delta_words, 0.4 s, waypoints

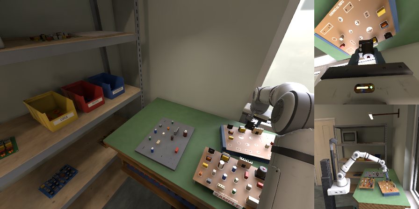R 533 498 588, 26 93 25, -69 0 72, 42. Base. Camera 659, 0 54 84, 100 0 0

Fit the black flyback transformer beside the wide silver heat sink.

R right 143 down 20 away 5 ccw 25 tipright 1 close 10 B500500500
